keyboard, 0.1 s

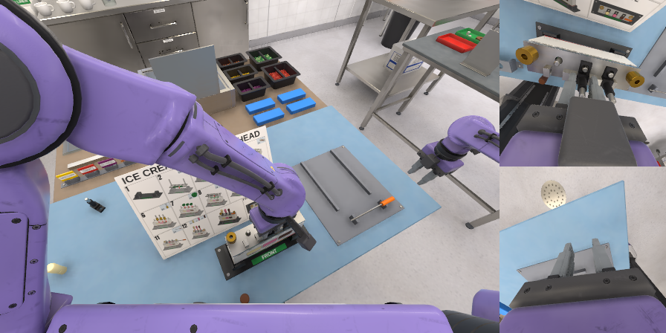R 577 604 385, 0 100 0, 29 0 -96, 36. L 51 530 178, 0 100 0, 88 0 48, 27. Base. Head 0 55. Camera 694, 0 82 58, 100 0 0

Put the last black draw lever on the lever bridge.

L> r14
